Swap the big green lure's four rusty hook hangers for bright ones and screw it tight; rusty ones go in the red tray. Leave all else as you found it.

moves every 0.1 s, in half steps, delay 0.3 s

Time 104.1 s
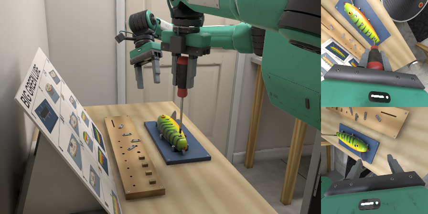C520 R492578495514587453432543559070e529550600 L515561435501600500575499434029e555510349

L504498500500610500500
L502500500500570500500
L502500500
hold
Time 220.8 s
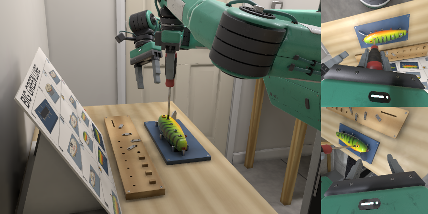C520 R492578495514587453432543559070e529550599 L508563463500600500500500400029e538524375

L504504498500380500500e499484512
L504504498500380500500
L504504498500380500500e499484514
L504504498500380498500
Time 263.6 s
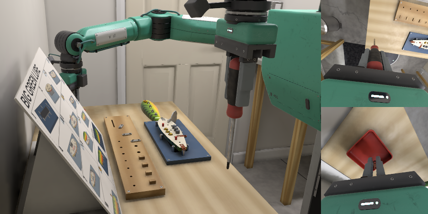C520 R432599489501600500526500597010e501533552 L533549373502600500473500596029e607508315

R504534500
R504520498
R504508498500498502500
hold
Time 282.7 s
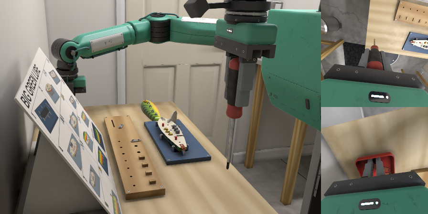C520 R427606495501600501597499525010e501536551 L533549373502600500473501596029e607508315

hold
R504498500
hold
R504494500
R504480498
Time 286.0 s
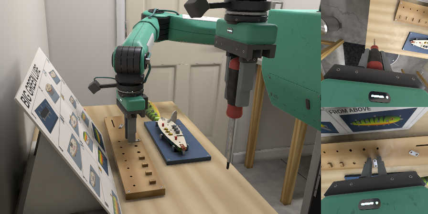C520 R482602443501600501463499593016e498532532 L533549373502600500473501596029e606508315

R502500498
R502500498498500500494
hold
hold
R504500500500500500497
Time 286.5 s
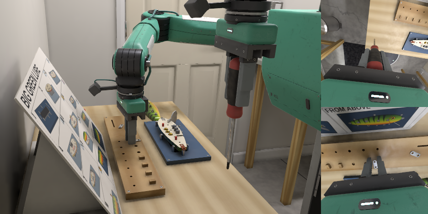C520 R482603443501600501463499593016e498533532 L533549373502600500473501596029e606508315

hold
R502498498502500500497
R502498498502500500497
R504488498
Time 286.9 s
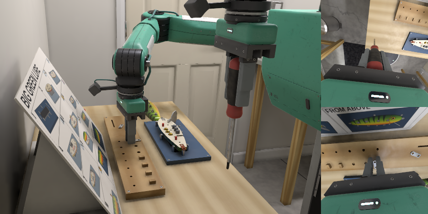C520 R482603443501600500463500593010e498533533 L533549373502600500473501596029e606508315

R504478500500500500497
R502482500
hold
hold
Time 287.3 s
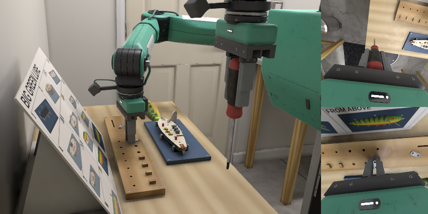C520 R482602443501600501463500593009e498532532 L533549373502600500473501596029e606508315

hold
hold
R504480500
R506460500500506500500
R516448501502532500500
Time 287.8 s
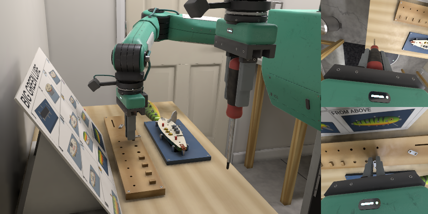C520 R482600443501600501463500593009e498531533 L533549373502600500473501596029e606508315

R528448502504560498500e504470500
R536464501504582498500e504472500
R540484503506594498500
R543496505506598498500
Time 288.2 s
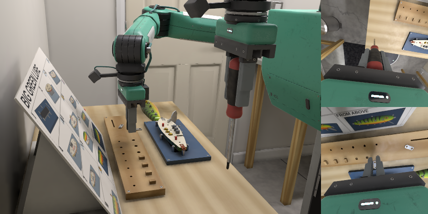C520 R482595443501600501468500595009e499528533 L533549373502600500473501596029e606508315

R545498504506598498500
R544498502506598498500
R544498502508598497500e502488500
R545498504508598499500e504480500
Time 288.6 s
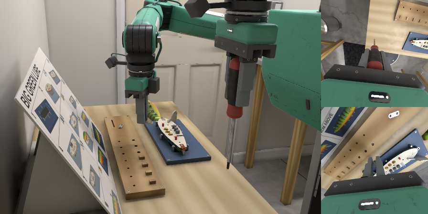C520 R491588444504600503538495592009e500522533 L533549373502600500473500596029e606508315

R545496504510598499500
R542496503510598499500
R542498503512600499500
R543498505512600499500e506478498
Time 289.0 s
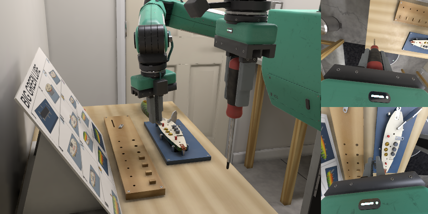C520 R499588444508600504586491550009e500518533 L533549373502600500473501596029e606508315

R545498504512598501500
R544498502514598501500
R544498502514598499500
R542502503514596499500
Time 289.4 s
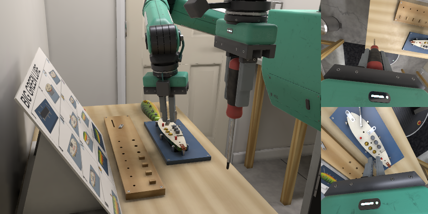C520 R508588445512599505595490469009e502513533 L533549373502600500473501596029e606508315

R540510503512588499500e508478495
R526524502508556499500e502494494
R512532499504522500500e494516495
R504524500
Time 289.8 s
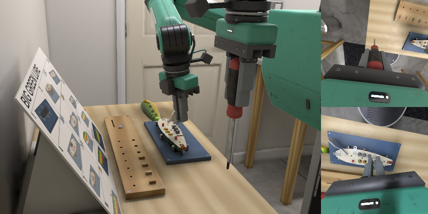C520 R517588446516599506550497413009e503507531 L533549373502600500473500596029e606508315

hold
hold
hold
R504510498500502502500
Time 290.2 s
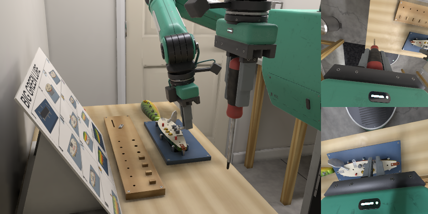C520 R521592446518598505526501403009e504506530 L533549373502600500473500596029e606508315

R504522498
R504522498
R504514500
R504508500
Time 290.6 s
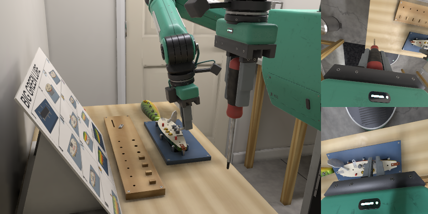C520 R521593447517598505526500403009e504506530 L533549373502600500473501596029e606508315

R502506500
R502504498
R504502496
R502500498
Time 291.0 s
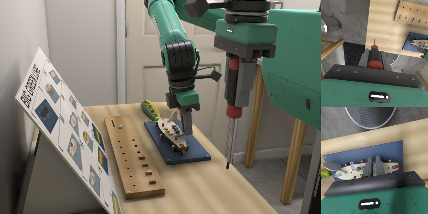C520 R521597447517598505525501403009e503508529 L533549373502600500473501596029e606508315

R502500500
R502502500498500504500
R504504500498500506500
R504502498498500504500
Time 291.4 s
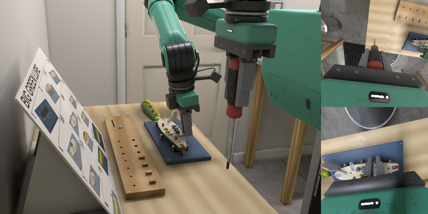C520 R521598446517598505525501403009e503508528 L533549373502600500473501596029e606508315

hold
hold
R502500498500500500506
hold
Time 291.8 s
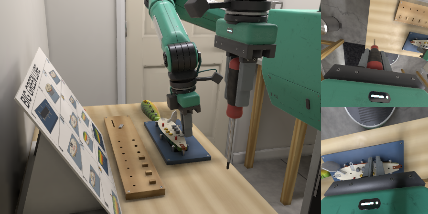C520 R521598446514599504525500403009e503508528 L533549373502600500473501596029e606508315

hold
hold
R502498500
R502492500
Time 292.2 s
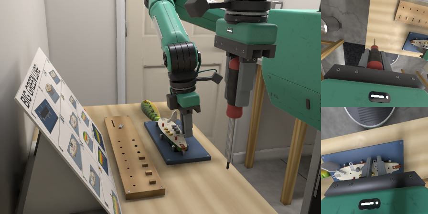C520 R521598446514599504525500403015e503508529 L533549373502600500473501596029e606508315

R504482500
R504470500
R502464500
R502474498
hold
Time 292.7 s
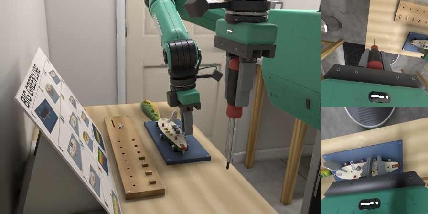C520 R521596446514599504525500403015e503507529 L533549373502600500473501596029e606508315

hold
hold
hold
R501498492502516504500
R501494482504534506500
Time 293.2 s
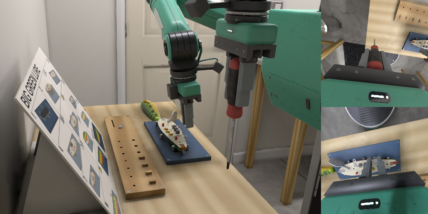C520 R521591446514599504525500403015e504504530 L533549373502600500473501596029e606508315

R500488470504556506500
R499486462505576508500
R499490460507584509500e517468458
R497494458507586509500e520464454
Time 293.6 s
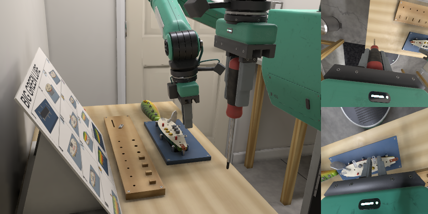C520 R520590444513599504508503400015e505503528 L533549373502600500473501596029e606508315

R497498458505586510500
R497506458503588510500
R499512460501586508500
R497514460501582508500
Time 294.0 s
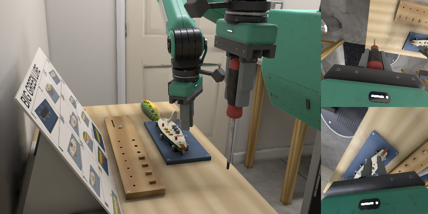C520 R519589435507600502448506415015e509494519 L533549373502600500473501596029e606508315

R498512470500564506500
R500508480500542504500
R501504490500520502500
hold
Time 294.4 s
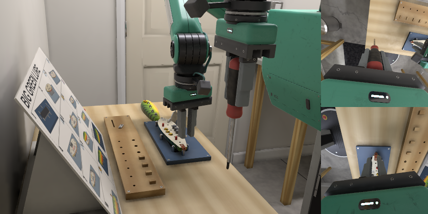C520 R518591427502600501408502461015e514488507 L533549373502600500473501596029e606508315

hold
hold
R504522500
R504542500
R504538500
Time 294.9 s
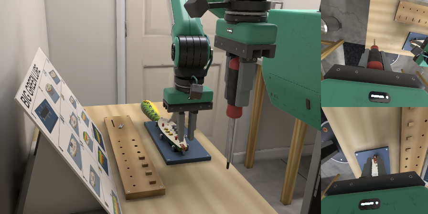C520 R517592425501600501403501474015e516487503 L533549373502600500473501596029e606508315

R502522500
R504512500
R504506500
hold
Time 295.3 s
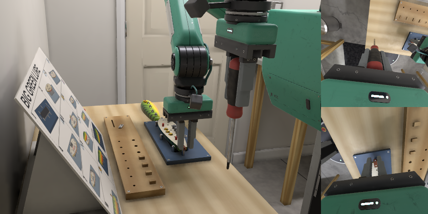C520 R517598425501600501403501474015e515490501 L533549373502600500473500596029e606508315

hold
R502500498500500502495
hold
R504500498500500500496
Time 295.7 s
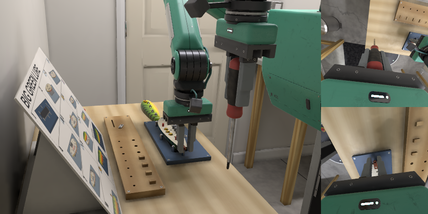C520 R518600426501600501403501474015e515491501 L533549373502600500473501596029e606508315

R504500500500500500497
hold
R502500500500500500497
hold
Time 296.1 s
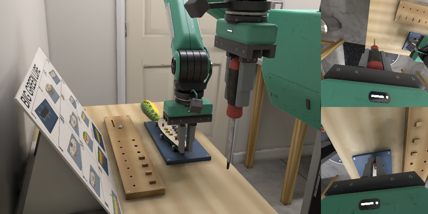C520 R518600425500600501403500474010e515490500 L533549373502600500473501596029e606508315

R502496498
R504494498
R504490498
R502492500
R502496500
hold
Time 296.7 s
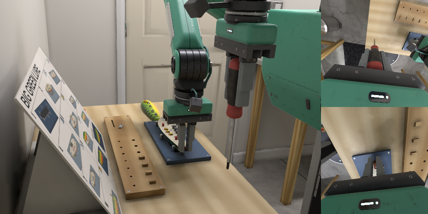C520 R518599425500600501403500474010e515490501 L533549373502600500473501596029e606508315

hold
R502482498
R498464502
R480458520500496500500
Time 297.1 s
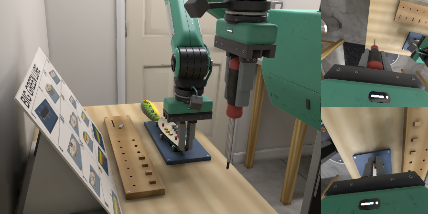C520 R518598426500600501403500474010e515490501 L533549373502600500473501596029e606508315

R459464541500492500500
R440480557500488500500
R429496564500486500500
R427504566500486500500
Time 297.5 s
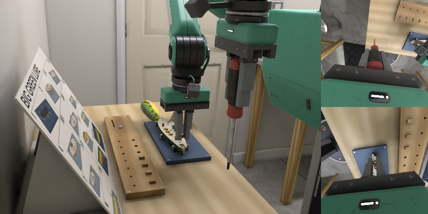C520 R516592427500600501404500473010e516487505 L533549373502600500473500596029e606508315

R427504566502486500500
R427502568502486500500
R425502566500486502500
R425502562500486502500
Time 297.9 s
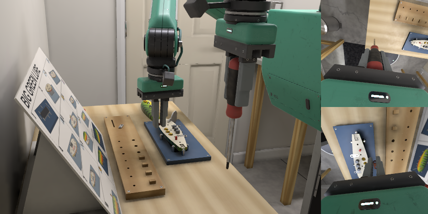C520 R499590443501600500407501462010e512489521 L533549373502600500473501596029e606508315

R423504559500486502500
R418504553502486500500e478558548
R414502547502486500500e477562538
R409504542500486500500
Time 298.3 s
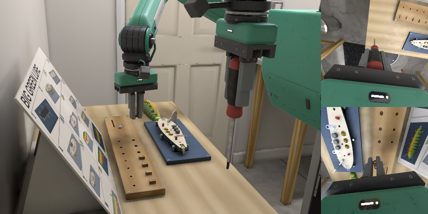C520 R482591458501600500412501453010e509494536 L533549373502600500473501596029e606508315

R409502538500486502500
R409502536500486502500
R408502534500486502500
R406502534500486502500
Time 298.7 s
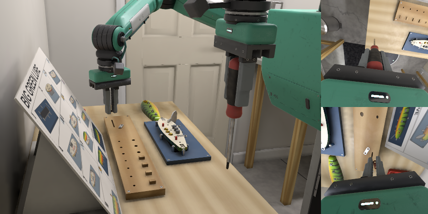C520 R462592468502600500418502443010e506503544 L533549373502600500473501596029e607508315

R406504534500486502500
R412510531500486502500
R424518526500488502500
R455526516
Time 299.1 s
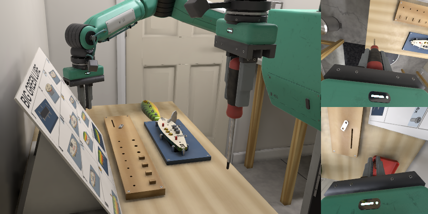C520 R442592477501600500424501435010e503511544 L533549373502600500473501596029e607508315

R486530503500498502500
R504520496
hold
hold
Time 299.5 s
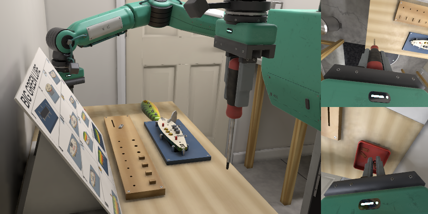C520 R428597482502600500429501430010e501519538 L533549373502600500473501596029e607508315

hold
R504520500
R504538500
R504536500
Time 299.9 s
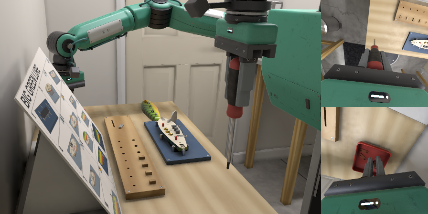C520 R428599482501600501429501430010e500520538 L533549373502600500473500596029e607508315

R502520498
hold
hold
R504498500
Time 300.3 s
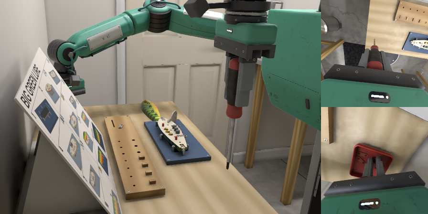C520 R428605482501600501429501430010e500523538 L533549373502600500473501596029e607508315

hold
R504500500500500500505
hold
hold
hold
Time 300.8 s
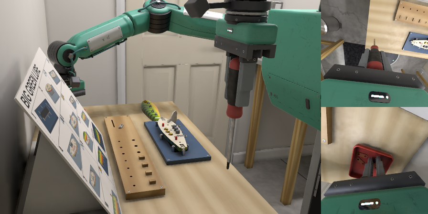C520 R428606482501600501429501430010e500524537 L533549373502600500473501596029e607508315

R504494500
R504480500
R508464497500502500500
R526452494500512500500
R548446492500522502500e509462515
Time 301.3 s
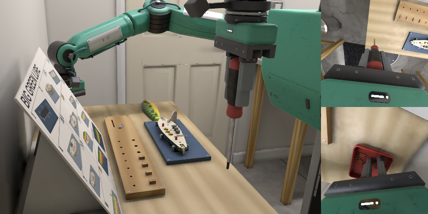C520 R428606482501600500429501430015e500524538 L533549373502600500473501596029e607508315

R573462488500534502500e514456525
R591480484500544500500
R597492478500548498500
R594496470500548498500e507486511
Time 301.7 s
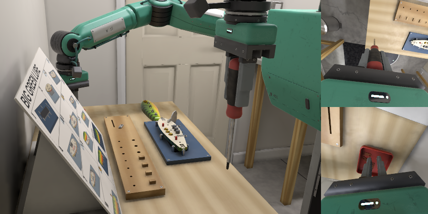C520 R431598481501600500425501434015e501517541 L533549373502600500473500596029e607508315

R589496461500548500500e500498502
R586494453500548500500
R584494449500546498500
R576502452500542498500
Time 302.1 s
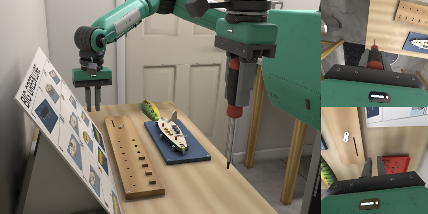C520 R452594476500600500406500465015e505507547 L533549373502600500473501596029e607508315

R550514468500528500500
R521526488
R506520500
R502508500
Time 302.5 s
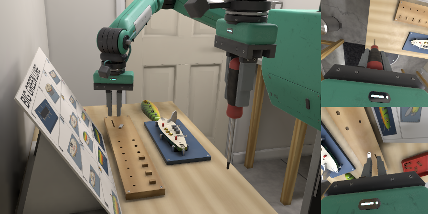C520 R469594466500600501400500499015e506503544 L533549373502600500473501596029e607508315

hold
hold
R504516498
R504532498
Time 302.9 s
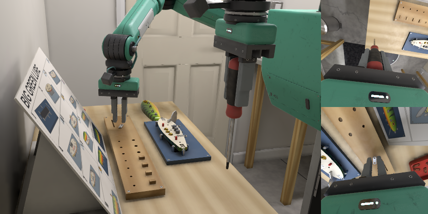C520 R471597464500600500400500504015e506504542 L533549373502600500473501596029e606508315

R502530500
R502518500
R502506500500500500500
hold
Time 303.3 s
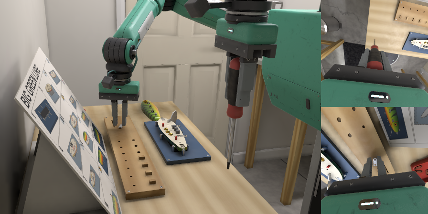C520 R472600464500600500400500504015e505505542 L533549373502600500473500596029e607508315

hold
R504500498
R504500498500500500494
hold
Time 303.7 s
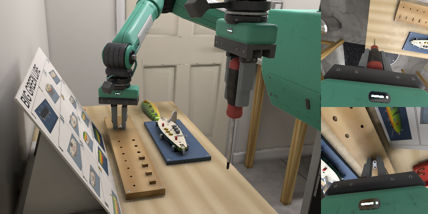C520 R472603464500600501400500504015e504507541 L533549373502600500473501596029e607508315

R502500500500500500496
hold
R502498500
R504488498500500500497
R504478498
R502482500500500500497
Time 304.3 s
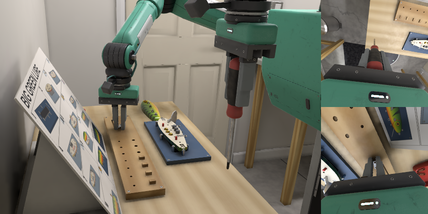C520 R472603464501600500400501504010e504507541 L533549373502600500473500596029e607508315

hold
hold
R504500498
hold
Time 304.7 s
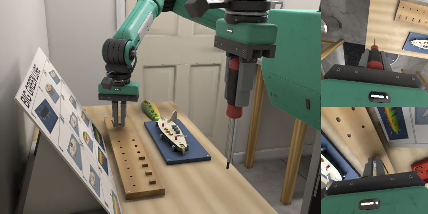C520 R472600464501600500400501504010e505505542 L533549373502600500473501596029e606508315

hold
R504482500
R506462498
R521448484498498500500
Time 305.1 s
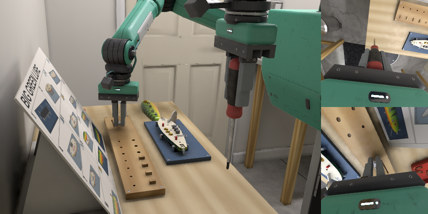C520 R472600464501600500400501504010e505505542 L533549373502600500473501596029e606508315

R540444469496494500500
R560462451494488498500
R573484438494486498500
R581496435492486499500
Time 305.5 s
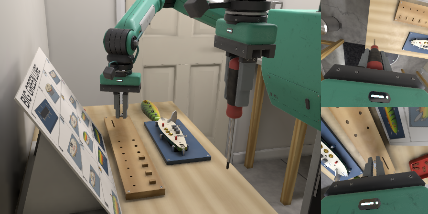C520 R474592462501600499400501502010e506502543 L533549373502600500473501596029e607508315

R581496435492486499500
R581496435492486499500e499498460
R583496433490484499500
R581496435490484499500
